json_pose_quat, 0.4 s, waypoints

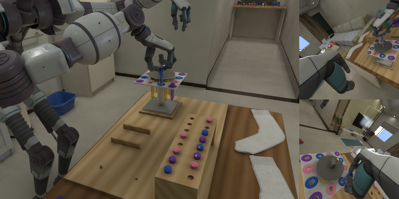R 735 97 234, 5 2 -100, 77 63 6, 6, tips 24 39 133, 27 74 135, 9 55 79. L 672 483 346, 1 0 -100, -91 42 -1, 17, tips 22 -32 153, 23 -85 155, 9 -54 93. Base. Camera 1095 -751 571, -39 80 -45, 90 44 -1
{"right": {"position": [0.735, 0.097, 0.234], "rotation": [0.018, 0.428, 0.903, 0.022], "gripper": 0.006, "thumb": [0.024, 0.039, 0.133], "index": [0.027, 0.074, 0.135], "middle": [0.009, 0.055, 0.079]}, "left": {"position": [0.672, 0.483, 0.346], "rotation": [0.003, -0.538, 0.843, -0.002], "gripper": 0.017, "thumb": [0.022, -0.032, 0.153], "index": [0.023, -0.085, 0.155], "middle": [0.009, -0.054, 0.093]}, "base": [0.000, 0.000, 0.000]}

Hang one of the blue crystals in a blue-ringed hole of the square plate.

{"right": {"position": [0.735, 0.097, 0.180], "rotation": [0.018, 0.428, 0.903, 0.023], "gripper": 0.000, "thumb": [0.025, 0.045, 0.131], "index": [0.028, 0.068, 0.133]}, "left": {"position": [0.673, 0.483, 0.346], "rotation": [0.005, -0.537, 0.844, 0.000]}, "base": [0.001, 0.000, 0.000]}
